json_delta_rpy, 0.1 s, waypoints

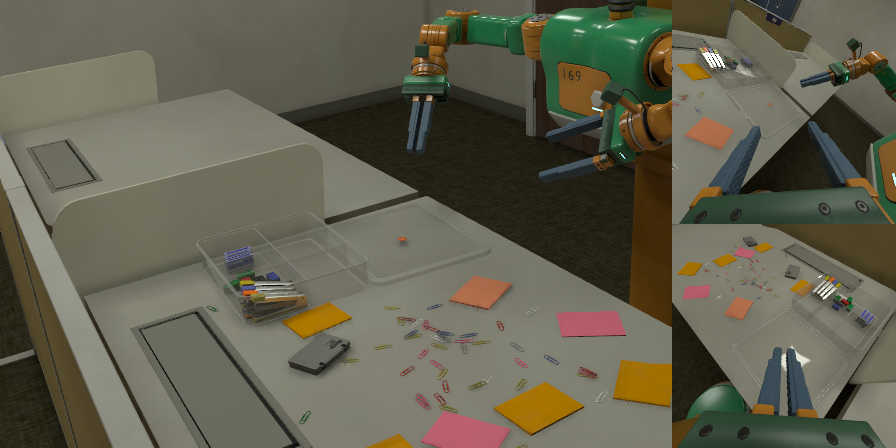R 382 -159 170, 53 47 -71, 66 -75 -1, 7. L 294 110 201, 38 -83 -40, -63 -55 54, 69. Camera 1131 1105 668, -38 -84 -40, -89 45 -10

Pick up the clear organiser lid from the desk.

{"right": {"position": {"x": 22.4, "y": 22.2, "z": -70.0}, "rotation": {"roll": 0.0, "pitch": -1.1, "yaw": -1.2}, "grip": 0.00}, "left": {"position": {"x": -13.4, "y": -4.5, "z": -40.0}, "rotation": {"roll": -7.9, "pitch": 8.0, "yaw": 5.6}, "grip": 0.82}}
